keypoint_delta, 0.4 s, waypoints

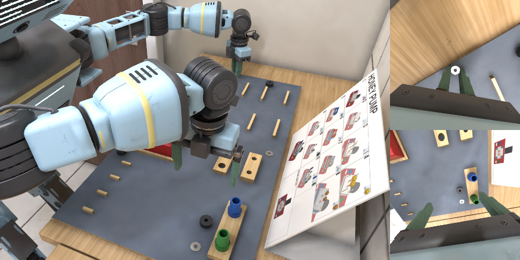R 27 471 458, -1 100 0, 93 0 -36, 110. L 171 605 1132, 0 100 0, 39 0 -92, 20. Base. Camera 626, 1 62 78, 100 -1 0

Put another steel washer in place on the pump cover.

R500500500 L500491500498500504502500496 B500500500
